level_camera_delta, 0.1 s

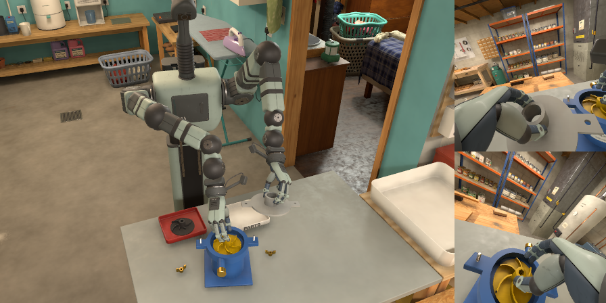R -7 883 847, 30 94 -18, -25 -10 -96, 35, tips 13 15 104, 20 63 105, 5 63 105, -8 34 52. L 136 846 967, -39 80 -46, -65 12 75, 36, tips 13 -15 104, 20 -63 105, 5 -64 105, -8 -36 46. Base. Camera 1043, 0 57 82, 100 1 0

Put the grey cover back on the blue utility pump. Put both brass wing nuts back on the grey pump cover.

R476482499500494504499t500501500i500500500m500500500r500499503 L498499499500500500484t503469491i498515497m500516495r500500500
